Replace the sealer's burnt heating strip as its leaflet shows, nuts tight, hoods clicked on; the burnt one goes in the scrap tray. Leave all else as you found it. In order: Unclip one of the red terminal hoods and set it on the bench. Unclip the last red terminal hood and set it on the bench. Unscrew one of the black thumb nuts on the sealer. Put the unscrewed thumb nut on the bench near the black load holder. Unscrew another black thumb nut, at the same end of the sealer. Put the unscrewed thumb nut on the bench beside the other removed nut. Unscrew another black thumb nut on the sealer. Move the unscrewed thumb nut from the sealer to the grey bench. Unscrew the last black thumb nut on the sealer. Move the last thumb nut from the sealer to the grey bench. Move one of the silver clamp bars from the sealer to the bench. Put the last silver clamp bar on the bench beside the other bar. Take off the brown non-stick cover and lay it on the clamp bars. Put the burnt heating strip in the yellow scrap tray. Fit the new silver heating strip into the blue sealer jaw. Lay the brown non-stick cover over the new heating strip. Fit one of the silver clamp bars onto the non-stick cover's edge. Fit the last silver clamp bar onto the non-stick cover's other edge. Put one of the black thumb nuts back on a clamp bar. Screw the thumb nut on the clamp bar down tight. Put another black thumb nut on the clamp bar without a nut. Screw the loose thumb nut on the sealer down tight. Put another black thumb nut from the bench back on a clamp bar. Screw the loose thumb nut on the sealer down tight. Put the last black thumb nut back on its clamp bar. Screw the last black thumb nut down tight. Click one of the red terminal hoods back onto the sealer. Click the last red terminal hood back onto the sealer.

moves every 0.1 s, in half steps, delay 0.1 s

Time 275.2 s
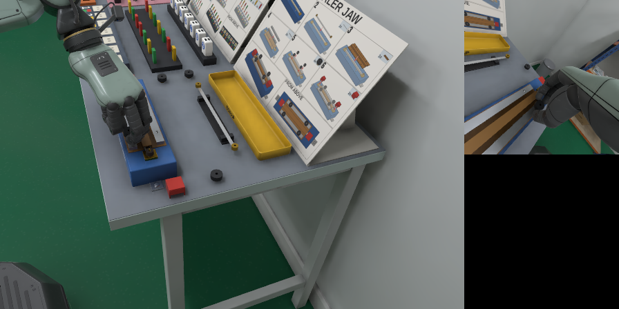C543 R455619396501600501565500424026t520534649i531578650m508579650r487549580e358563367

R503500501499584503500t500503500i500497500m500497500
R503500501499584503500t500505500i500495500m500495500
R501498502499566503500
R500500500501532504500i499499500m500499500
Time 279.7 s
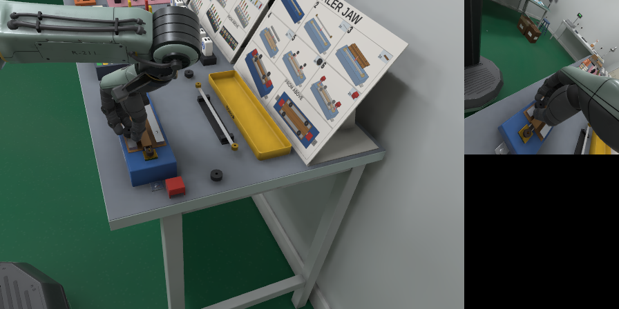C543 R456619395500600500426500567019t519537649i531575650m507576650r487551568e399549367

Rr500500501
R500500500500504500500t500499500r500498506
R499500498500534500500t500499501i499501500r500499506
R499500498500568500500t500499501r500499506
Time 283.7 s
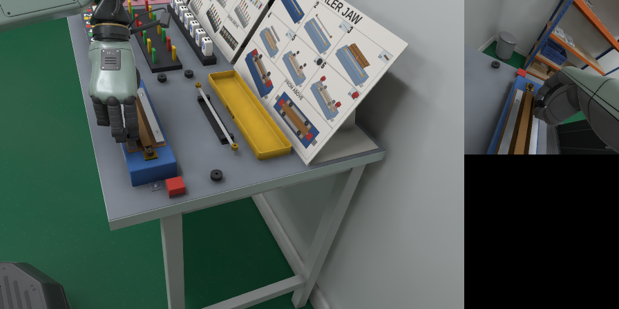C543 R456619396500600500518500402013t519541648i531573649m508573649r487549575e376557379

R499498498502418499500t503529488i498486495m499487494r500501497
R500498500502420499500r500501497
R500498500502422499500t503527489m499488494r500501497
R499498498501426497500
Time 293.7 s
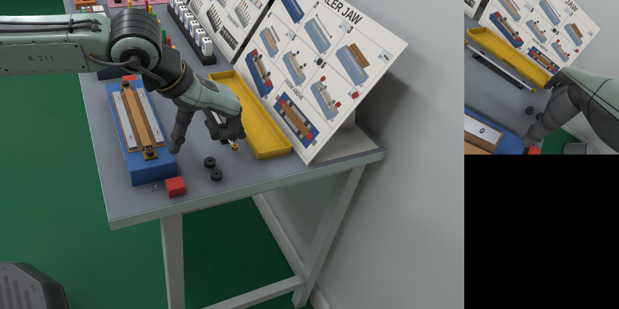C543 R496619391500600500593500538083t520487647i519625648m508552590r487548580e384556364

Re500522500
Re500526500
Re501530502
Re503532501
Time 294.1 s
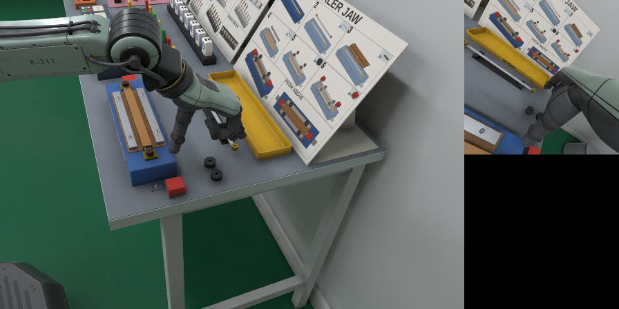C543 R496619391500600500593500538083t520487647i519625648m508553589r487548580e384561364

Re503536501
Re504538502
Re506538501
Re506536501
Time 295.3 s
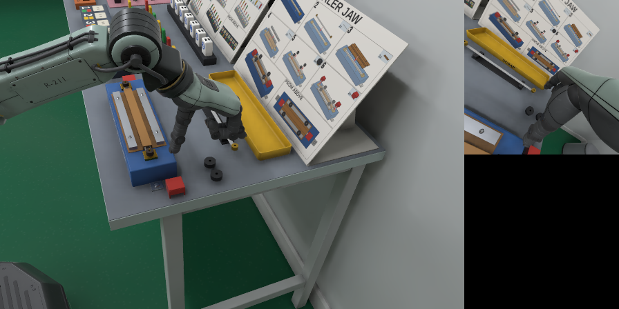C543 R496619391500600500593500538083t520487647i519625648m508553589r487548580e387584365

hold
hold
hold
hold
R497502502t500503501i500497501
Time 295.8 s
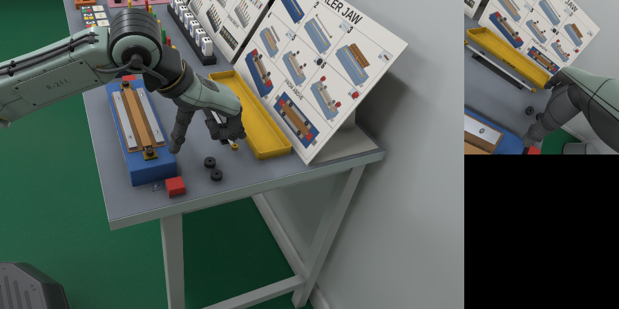C543 R496619391500600500593500538083t520487647i519625648m508553589r487548580e388586365

R494502506498500501500t500506501i500494501
R491500508t500510501i500491501
R489500509499502503500t500511501i500490501
R488502508t500511500i500490500
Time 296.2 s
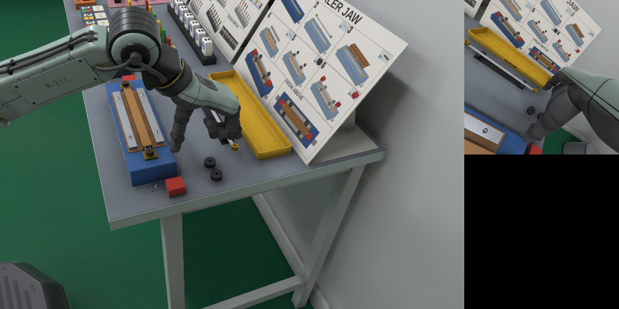C543 R494619392500600500593500538073t520493649i520618650m508553589r487548580e387586365

R487500509t500511500i500489500
R484500513499500503500t500510500i500489500
R483500514498500504500t500509497i500490494
R481500515498502504500t500510490i501490488
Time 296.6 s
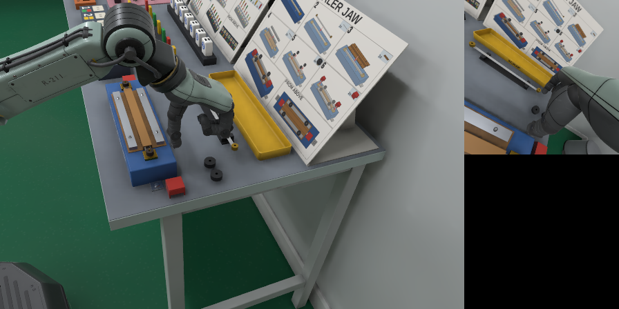C543 R491619394498600499593502537053t520507649i520605650m508553589r487548580e385587366

R481500515498502504500t501510485i502490484
R481500515t502509483i502491486
R479502516501500504500t502506488i502491492
R479502516499502506500t501507494i501490497
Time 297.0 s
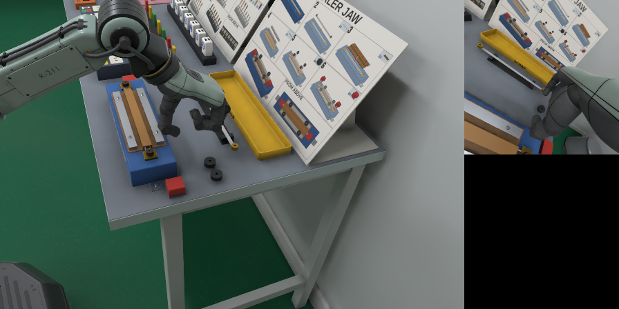C543 R487619398496600498593505536032t521520635i522590634m508553589r487548580e383588367

R479500516t500508498i501490499
R479500516499500503500t500510500i501495500
R479500516498500504500i501495500
R481500515498502504500t500506500
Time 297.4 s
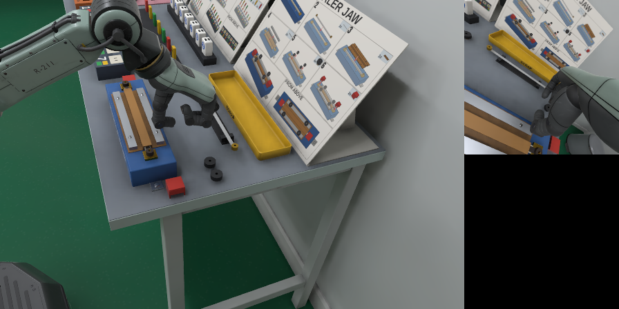C543 R482620401493600497593508535018t522529629i523579630m508553589r487548580e381588368

R482502516501502504500t500498499i500498499
R480502518501500504500t501504497i501491496m500500498r500500498
R479500516498500504500t500499500i500499500m500500501r500501500
R478500514498502504500t500503501m500500501r500500501
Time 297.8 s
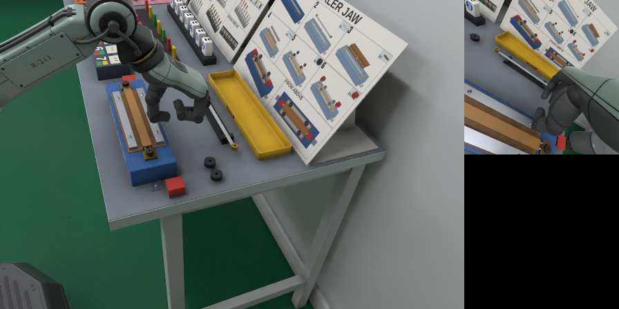C543 R478620405490599497593511534012t522533628i524575629m508553589r487548579e379589369

R479500516t500501500i500500501m500500501r500500501
R481500515498500504500t500509497i501492497m500500497r500500497
R481502515499500506500t500501500i500501500m500500499r500500499
R482500516501502504500i499504501m500500501r500500501
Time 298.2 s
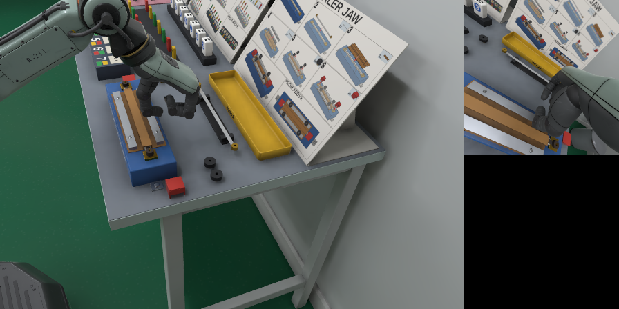C543 R473620408487599495593514533006t523537627i524572629m508553589r487549579e377589370

R479500516499502503500
R479500516498500504500r500500501
R481502515498500504500
R481502515499502503500
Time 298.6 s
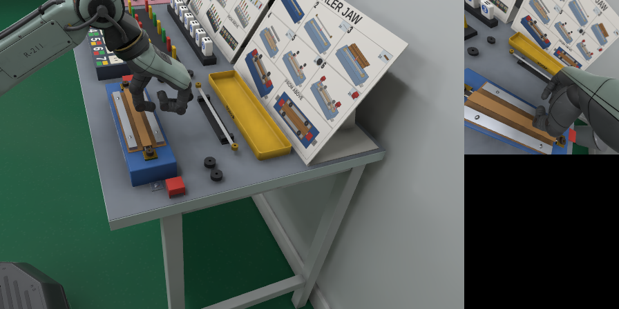C543 R468620412484599494593517532008t522537628i524576630m508552590r487549580e376590371

R481502515501502504500
R484500513
R486498512499500503500
R488500510
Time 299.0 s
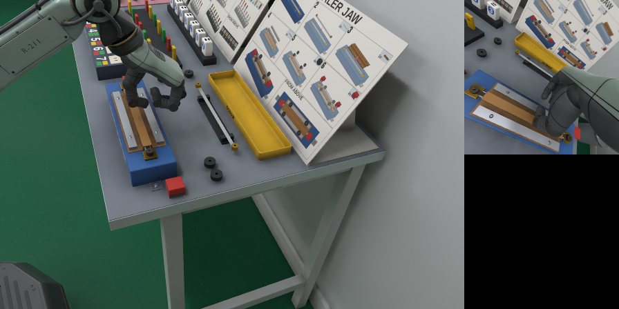C543 R464620415482598494593519531009t522537628i524576630m508553590r487548580e375590372

R491502508499500503500
R495506503
R498506501
R498504501
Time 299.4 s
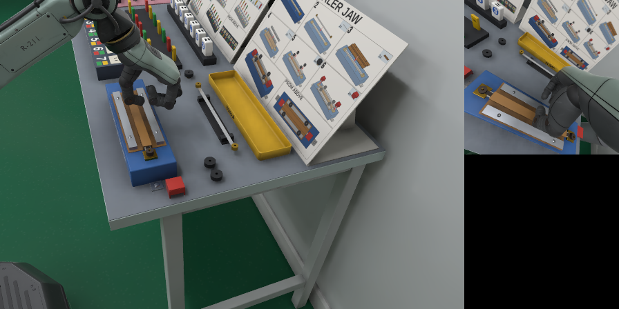C543 R462621417481598494593520531009t522537628i524576630m508553590r487548580e374590373

hold
hold
R500514500
R500528500
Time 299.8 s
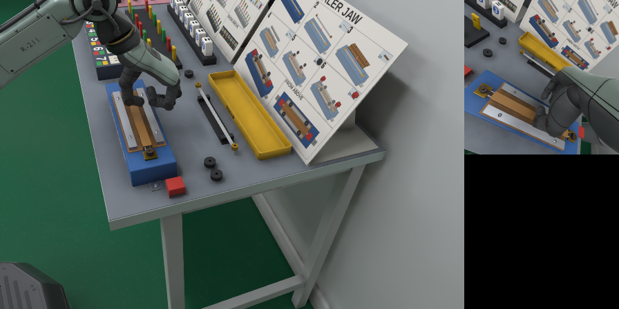C543 R462621417481598494593520531009t522536628i524576630m508553590r487548580e374590373

R500526500
R500518500
hold
R499504498
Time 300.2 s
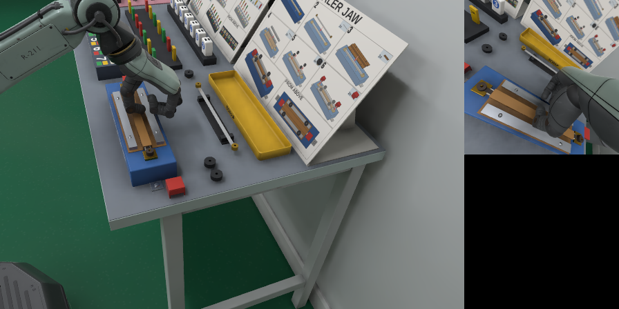C543 R462626417480598494593520531009t522537628i524576630m508553590r487548580e373590372

Rt500501501i500499501
Rt500504501i501496501
Ri501495500
Ri501495500
Rt500497501i500495500
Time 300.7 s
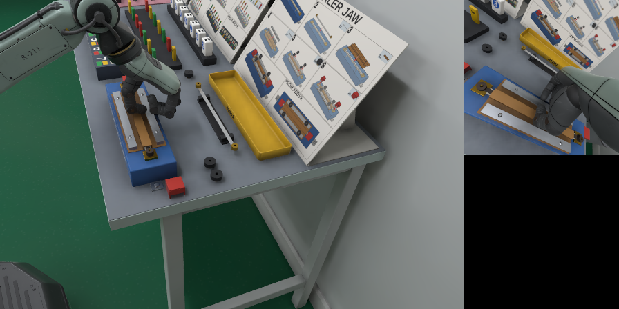C543 R462626417480598494593520531003t523540628i524572631m508553590r487548580e373590372

Ri500495500
Rt500499500i500498499
Rt500504498i500497497m500500497r500500497
Rt500508497i501494496m500499496r500500496
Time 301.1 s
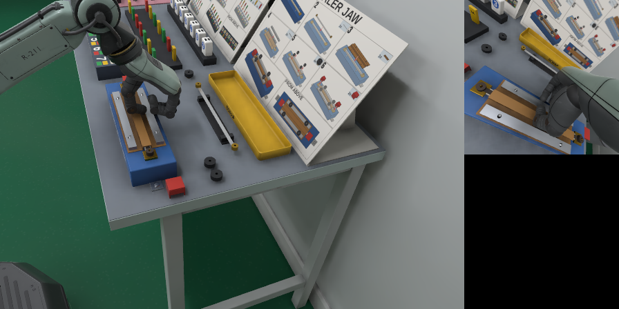C543 R462626417480598494593520531003t522538628i524569631m508552590r487548580e373590372

Rt501508497
Rt501509497i502491496m500500496r500500497
Rm500500496r500500497
Rm500500496r500500497
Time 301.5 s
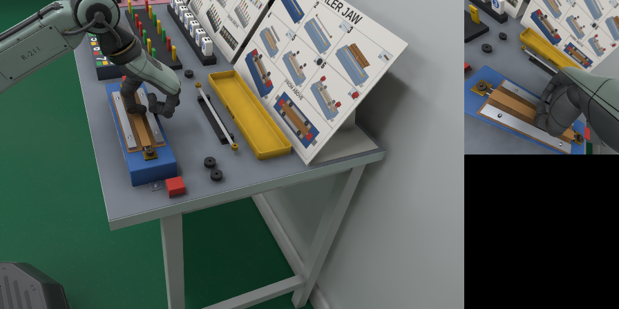C543 R462626417480598494593520531002t523539628i525570631m508552585r487549575e373591372

Rm500500496r500500497
Rm500500496r500501497
hold
R500500500m500500497r500501497
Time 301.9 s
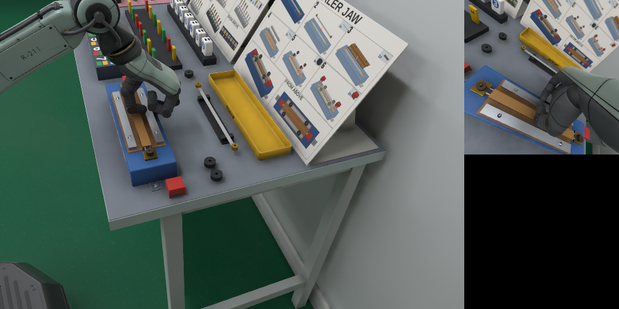C543 R462626417481598494593520531002t523539628i525569631m508552580r487549571e373591372

R500494500
R500486500m500501498r500501498
R500480500
R500474500m500502499r500502499
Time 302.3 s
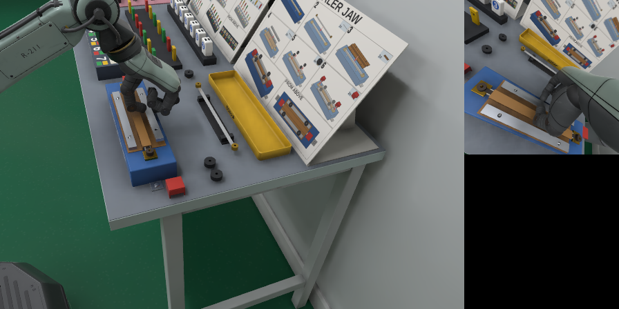C543 R462624417480598494593521531002t523540629i525569631m508553577r487550569e373590372

R500474500
R500484500
R500494500
hold
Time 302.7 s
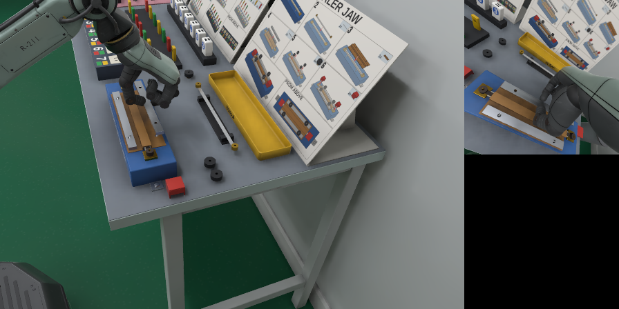C543 R462620416481598494593520531003t523539629i525569631m508554576r487552568e374590373

hold
R510498529502508499500
R518498560502514496500
R522500586501518494500
R526500598503522493500
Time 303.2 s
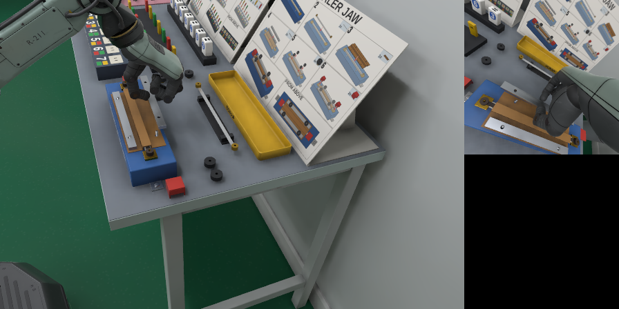C543 R464620423481598496595519526003t523539629i525569631m508554576r487552568e376589376

R528502601505522492500
R527508597505522492500
R520530575503516493500
R512552547504510495500
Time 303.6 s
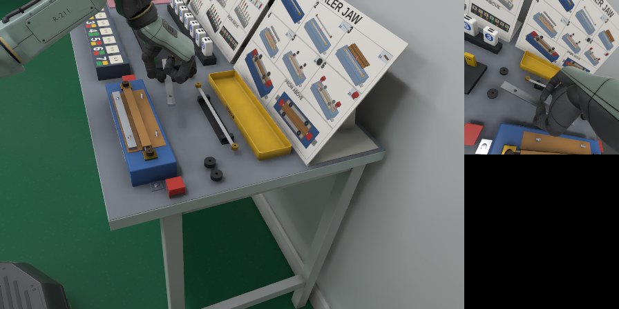C543 R470621445485599500598515510003t523539629i525569631m508554576r487552568e383584387

R505562523502506496500
R503560505
R499546498
R498530497502500499500t501507497i501494497
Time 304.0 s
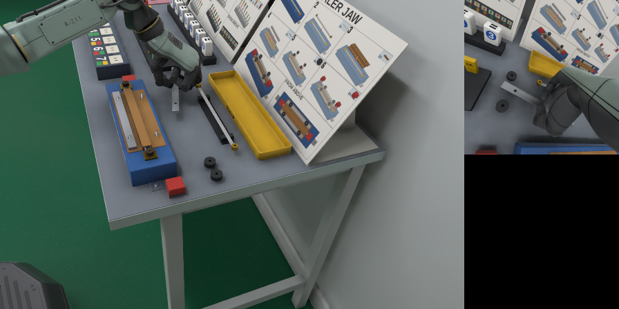C543 R472634452487599502599513505003t523539629i525569631m508554576r487552568e384582391

R499514498t500502499i500498499
Rt500499500i500501500
hold
Rt500498500i500501500
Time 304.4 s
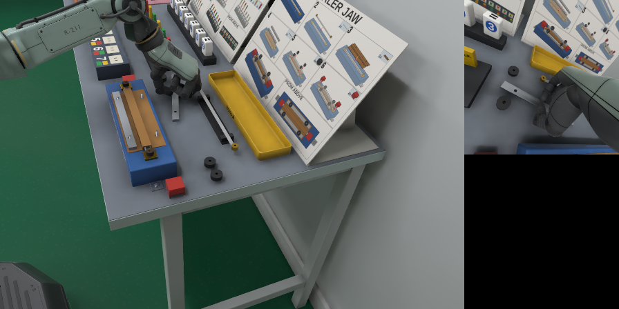C543 R472638452488599502599512505003t523539629i525569631m508554576r487552568e383583390

Rt500498500i500503500m500499502r500499502
Rt500495500i499507500m500499506r500498506
Rt500497500m500498509r500497508
Ri499504500m500499509r500498508
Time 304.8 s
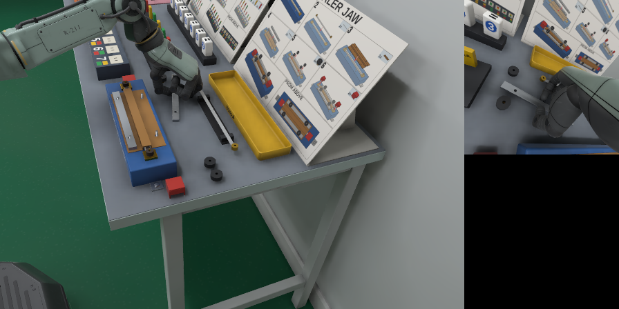C543 R472638452488599502599512505009t523536629i525575631m508553580r487550572e383583390

Rm500500507r500499506
hold
Rm500500502
Rm500500501r500500501
Rt500501500m500500501
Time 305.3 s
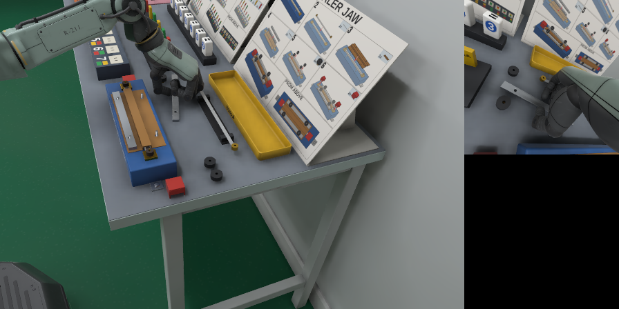C543 R472638452488599502599512505010t523535629i524577631m508552589r487549579e383583390

hold
R500496500
R500476500
R499450498
R493426490501498497500
R486418475500496493500
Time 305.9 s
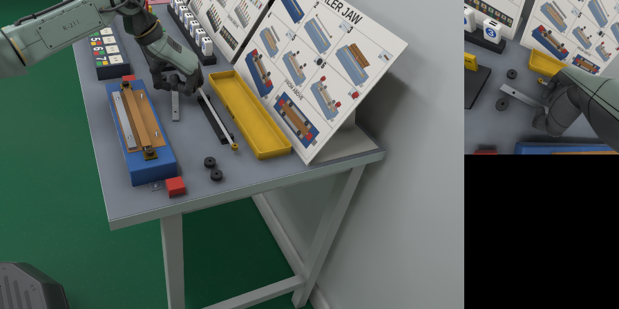C543 R472632451488599502599512505010t523536629i524577631m508553589r487549580e383583390

R470446450500492486500
R456480426499486479500
R451498417500484478500
R450502416502484477500
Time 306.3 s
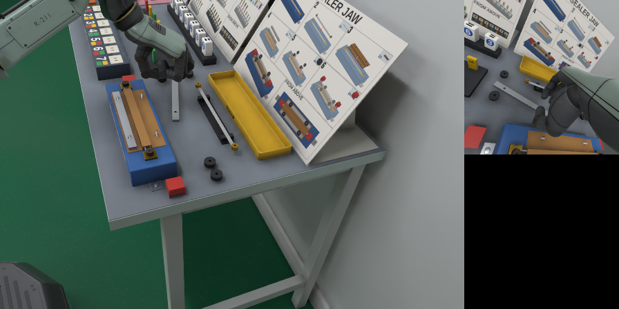C543 R466620441499600502599501512010t523536629i524577631m508553589r487549580e373589381

R451504417502484477500
R452502419504486476500
R453502421504486476500
R459506429503488479500
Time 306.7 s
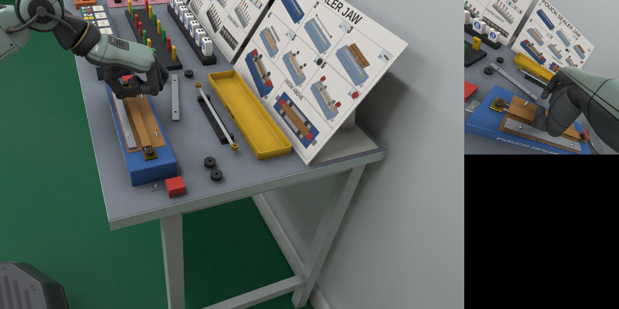C543 R456620423517598506596482523010t523536629i524577631m508553589r487549580e351595363

R467510445502490484500
R480508470502494492500
hold
hold
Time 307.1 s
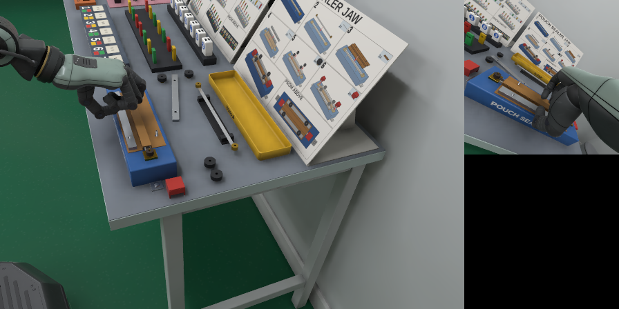C543 R450621412528596509591471530010t523536629i524577631m508553589r487549580e334594353

hold
R499514498
R499528498
R499528498
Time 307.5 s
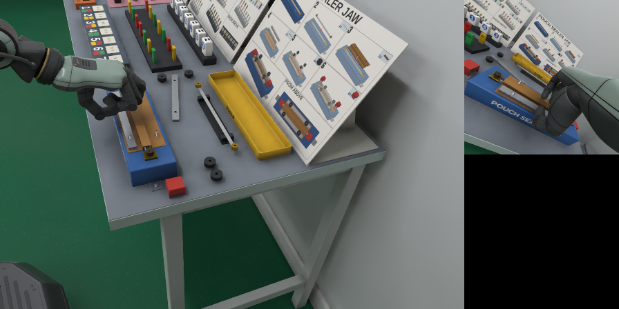C543 R450622412528596509591471530010t523536629i524577631m508553589r487549580e334594353

R500518500
R500510500
hold
Ri499500500
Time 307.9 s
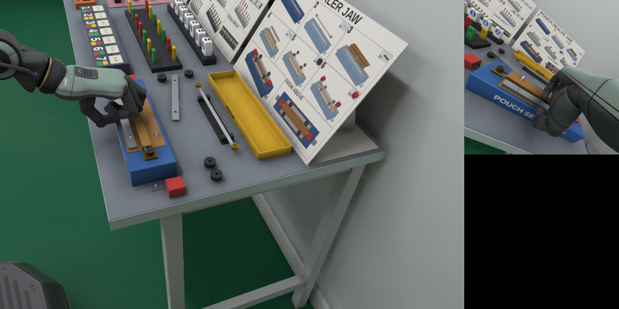C543 R450626411528595509591470529009t523536629i524577630m508553589r487549580e333593352

Rt500501500i500499500
Rt499504500i500496500
Rt500504500
Ri500496501
Rt500497500i500496501
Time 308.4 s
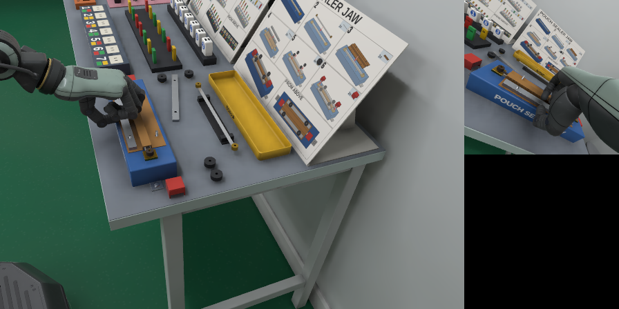C543 R450626411528596509591470529005t522539628i524573630m508553589r487549580e333593352

Ri501496500
Ri501495500
Rt500501500i500499500
Rt500505498i500496498m500500497r500500498
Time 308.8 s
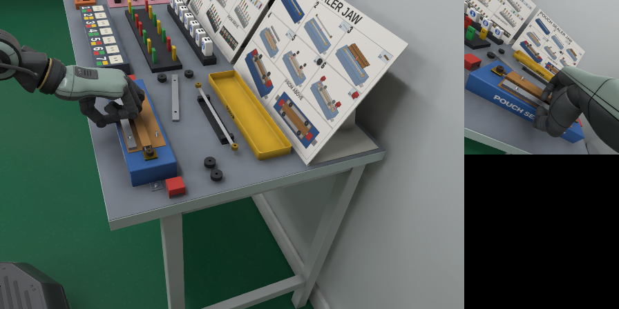C543 R450626411528595510591470529006t522536628i525570631m508553589r487549580e333593352

Rt501508497i501494496m500500496r500500496
Rt501508497i501493496
Rt501508497i502491496m500500496r500500496
Rm500500496r500500497
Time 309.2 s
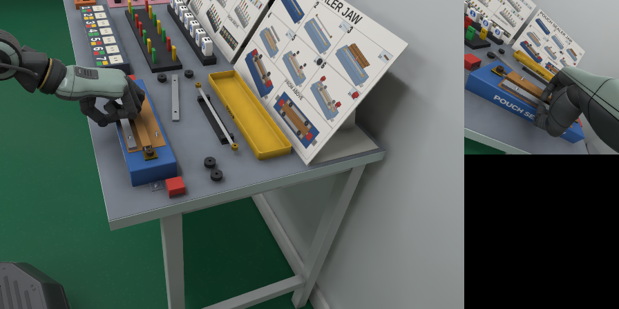C543 R450626412528595510591470529003t522539628i524570630m508553586r487549576e333593352

Rm500500496r500500497
Rm500500496r500501497
Rm500500496r500501497
hold
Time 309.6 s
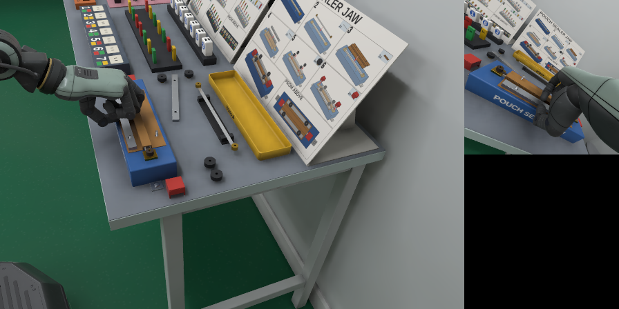C543 R450626411528595509591470529003t523540628i525570630m508553580r487549572e333593352

Rm500500497r500501497
R497500499
R498494501m500501498r500501498
R500488500r500501498
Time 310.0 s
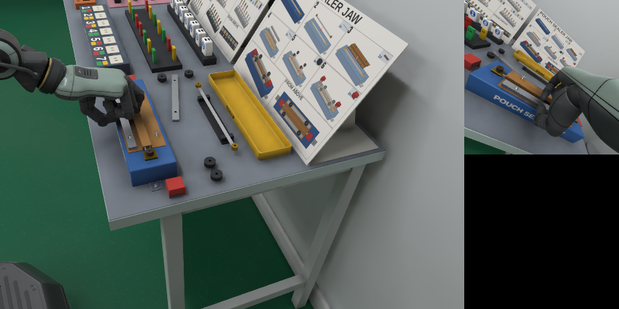C543 R450626411528596509591471529002t523540628i525570631m508553577r487550569e333593352

R500480500
R499476498
R499474498
R500484500
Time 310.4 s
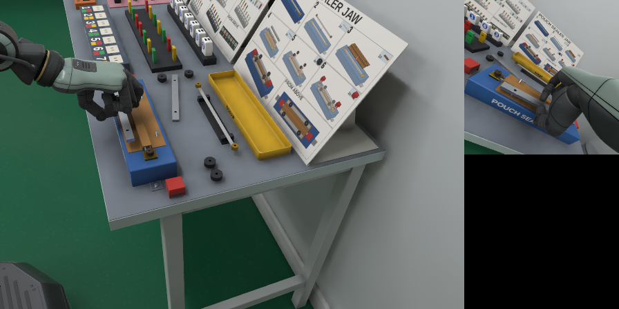C543 R450621411528596509591471530003t523540628i525570631m508554576r487551567e333594353

R501494502
hold
hold
R529498507501506504500
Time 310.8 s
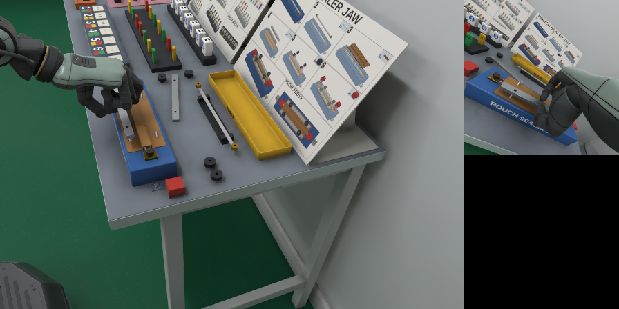C543 R450620411528596509591471530003t522539628i525570631m508554576r487551567e334594353

R561498517499512510500
R585500524500518514500
R596500526503520515500
R600500528503522515500
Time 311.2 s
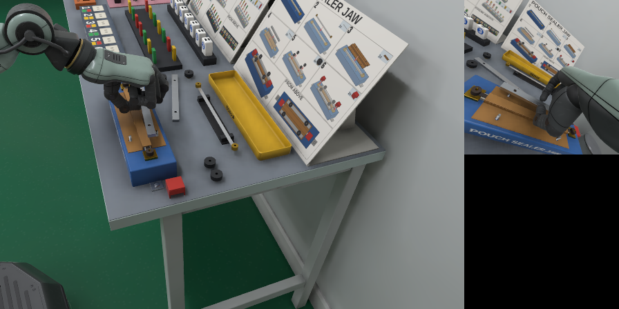C543 R464620415521598507596478520003t522539628i525569631m508554576r487551567e348595360

R597504528503522515500
R577524523503516512500
R552548514503510508500
R526562507502506503500
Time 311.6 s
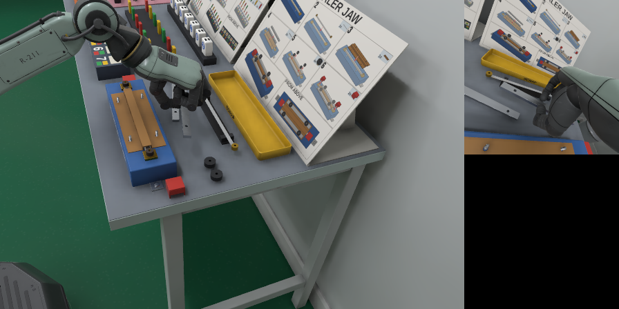C543 R483625421510599507599489506003t522539628i525569631m508554576r487551567e371591372

R506562501
R497548499
R497532499t501506497i501494496
R497518499t500502499i500498499
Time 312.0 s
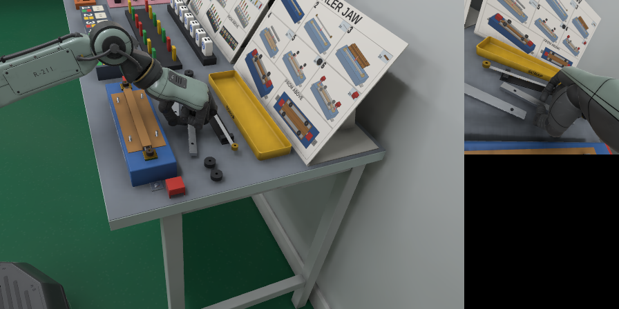C543 R485636421510599508599490504003t522539628i525569631m508554576r487551567e373590373

Rt500499500i500501500
hold
Rt500499500i500502500
R500500500t500497500i499505500m500499503r500499503
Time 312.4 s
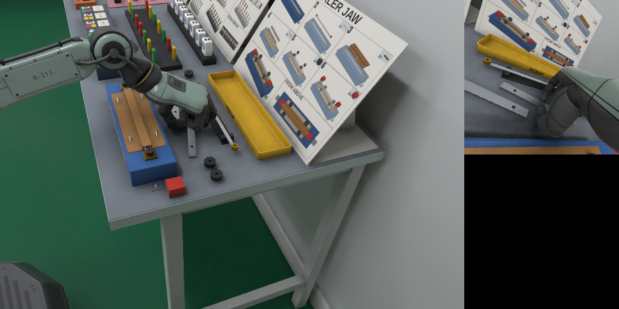C543 R485638421510599508599490504004t522539628i525570631m508554576r487551567e372591373

Rt500495500i499507500m500500507r500497507
Rt500497501m500500507r500498509
Ri499503500m500500507r500498508
Rm500499506r500500506
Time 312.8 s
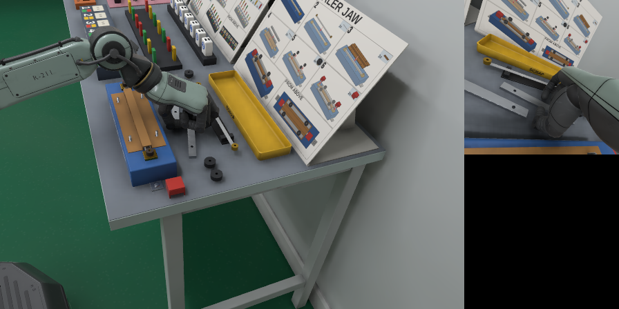C543 R485638421510599508599490504011t522535628i524577631m508553583r487549575e372591373

Rm500499505
hold
Rm500500502
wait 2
R500478500
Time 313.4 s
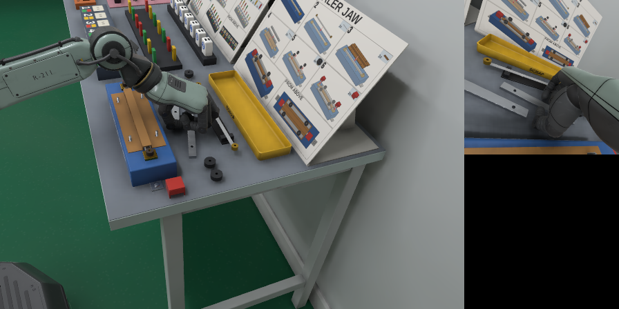C543 R485638421510599508599490504010t522535629i523577631m508552589r487549579e372591373

R500454500
R494430499498498501500
R481420496498494501500t500498500i500502500
R450442490497486502500
